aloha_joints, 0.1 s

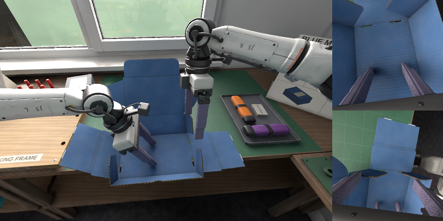R joints 93 25 -87 79 -76 102 -35, 468 -121 868, -24 0 -97, -97 -1 24, 128. L joints 93 34 -105 107 -83 53 -21, 422 19 779, 0 -42 -91, -100 -1 0, 70. Torso joints 253. Base. Head -5 43. Camera 151 -7 1227, 72 -6 -69, -8 -100 0
[1.618, 0.595, -1.834, 1.867, -1.450, 0.926, -0.361, 0.54, 1.629, 0.430, -1.527, 1.375, -1.334, 1.786, -0.605, 1.00, 0.253, 0.000, 0.000, 0.000, -0.081, 0.758]

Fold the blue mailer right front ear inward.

[1.603, 0.588, -1.846, 1.857, -1.464, 0.917, -0.363, 0.54, 1.620, 0.473, -1.519, 1.482, -1.330, 1.772, -0.542, 1.00, 0.252, 0.000, 0.000, 0.000, -0.082, 0.758]
